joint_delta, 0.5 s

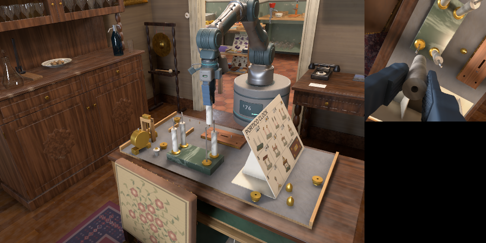R joints -4 42 63 0 75 -100, 706 43 348, 0 0 -100, -97 -23 0, 24. Torso joints 299. Base. Camera 1615 580 796, -71 -54 -45, -58 81 -6

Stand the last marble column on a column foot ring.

R506523477497497495476 B500500500
